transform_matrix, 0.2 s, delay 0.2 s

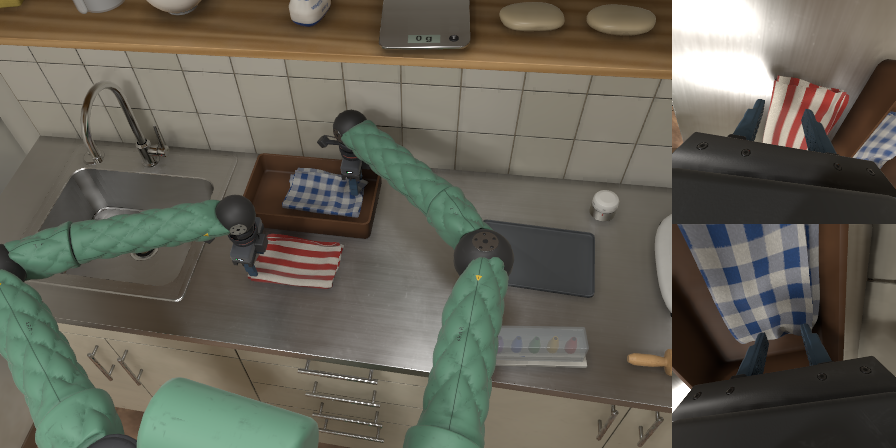R 988 36 52, 0 0 -100, 100 -1 0, 46. L 687 231 80, 9 0 -100, 100 0 9, 53. Base. Camera -120 -258 1351, 58 20 -79, 20 -98 -10
right matrix: 0.005 1.000 -0.002 0.988 1.000 -0.005 0.004 0.036 0.004 -0.002 -1.000 0.052; gripper: 0.046
left matrix: 0.003 0.996 0.090 0.687 1.000 -0.003 0.000 0.231 0.000 0.090 -0.996 0.080; gripper: 0.053
base: 0.000 0.000 0.000

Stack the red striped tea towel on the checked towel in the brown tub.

right matrix: 0.004 1.000 -0.002 0.941 1.000 -0.004 0.004 0.043 0.004 -0.002 -1.000 0.107
left matrix: 0.003 0.996 0.091 0.686 1.000 -0.003 0.000 0.231 0.000 0.091 -0.996 0.080
